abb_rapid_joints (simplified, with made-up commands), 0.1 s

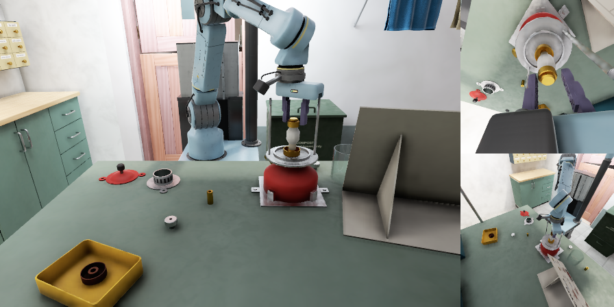R joints -21 20 17 91 -30 82 -127, 469 273 202, 1 0 -100, 60 80 1, 36. Torso joints 392. Base. Camera 1184 180 405, -92 -7 -39, -6 100 -3
MoveAbsJ [-21.5,20.5,16.7,90.7,-29.8,82.1,-127.4], v10, fine, tool0;
g_MoveTo 35.6;
Set_torso [391.8];
Set_base [0.0,0.0,0.0];

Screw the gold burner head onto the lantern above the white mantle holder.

MoveAbsJ [-18.3,21.4,20.5,89.9,-31.5,82.6,-146.3], v200, fine, tool0;
Set_base [0.0,0.1,0.0];
